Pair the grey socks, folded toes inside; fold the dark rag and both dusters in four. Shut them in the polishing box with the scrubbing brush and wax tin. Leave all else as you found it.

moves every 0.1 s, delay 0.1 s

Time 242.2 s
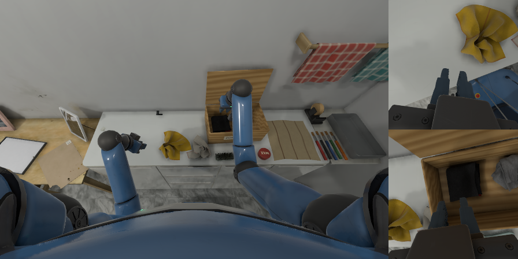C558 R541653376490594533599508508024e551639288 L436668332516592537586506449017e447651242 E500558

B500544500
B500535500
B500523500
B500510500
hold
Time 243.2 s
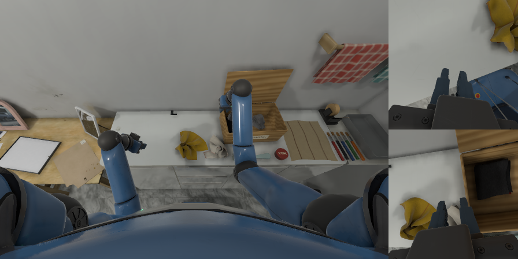C558 R541652376490594533599508508024e552639288 L437668332516591537586505449017e448651242 E500558

L519502499497500501500
L534503499496500501500
L544504499495500501500
L547505498494500501500
L546506497493500501500
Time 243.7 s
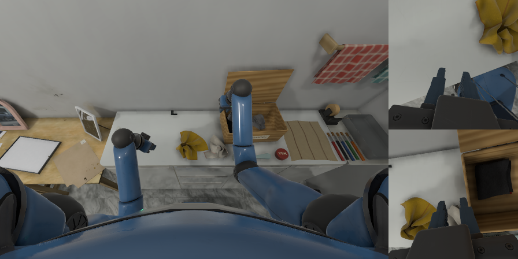C558 R541652376490594533599507508024e552639288 L450670331515594532586504449032e448651242 E500558

L545508497493500501500
L545509498493499501500
L544509498494499503500
L541509498496499504500
L539510496496499504500
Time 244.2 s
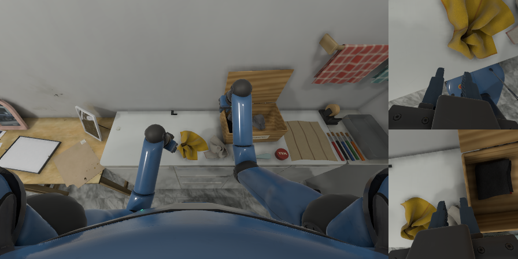C558 R542652376490594533599507508024e553639288 L475675330510597520587501450032e450651248 E500558

L538511496496499505500
L538513496496498505500
L536515495495498505500
L531517496495499505500
L525518498495499504500
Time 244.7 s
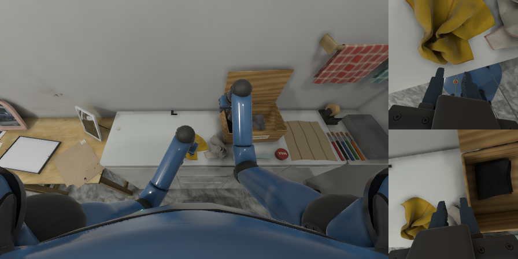C558 R542652376490594533599507508024e553639288 L496682328500599512588506452032e457649257 E500558

L519520499496500502500
L514520500496500501500
L508516500497500501500
L504511501498500500500
L501506501499500500500
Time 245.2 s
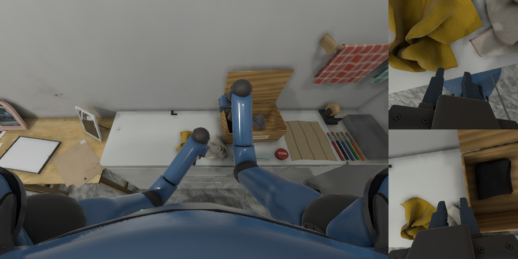C558 R541652376490594533599507508024e553639288 L506692328494600504588507453032e462648262 E500558

hold
L500500500
hold
L500501499
L499504499
L499509500
